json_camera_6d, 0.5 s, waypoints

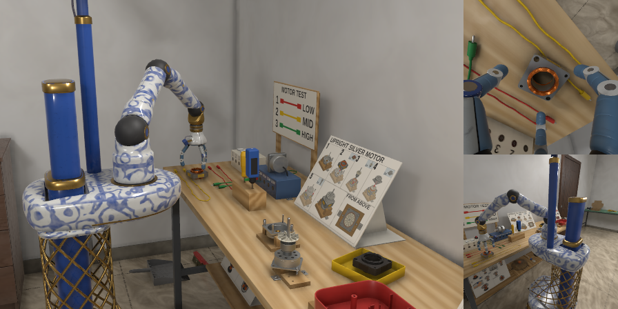R -158 40 2194, 0 97 24, -51 -20 84, 110, tips 0 -63 147, 55 32 147, -54 32 147. Base. Camera 656, 0 -97 -25
{"arm": {"position": [-0.158, 0.040, 2.194], "rotation": [-0.861, 0.121, -0.494, -0.509, -0.203, 0.837], "gripper": 0.110, "thumb": [0.000, -0.063, 0.147], "index": [0.055, 0.032, 0.147], "middle": [-0.054, 0.032, 0.147]}, "base": [0.000, 0.000, 0.000]}

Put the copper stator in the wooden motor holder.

{"arm": {"position": [-0.159, 0.082, 2.209], "rotation": [-0.861, 0.120, -0.495, -0.509, -0.202, 0.837], "gripper": 0.108, "thumb": [0.000, -0.062, 0.147], "index": [0.054, 0.031, 0.147], "middle": [-0.053, 0.031, 0.147]}, "base": [0.000, 0.000, 0.000]}
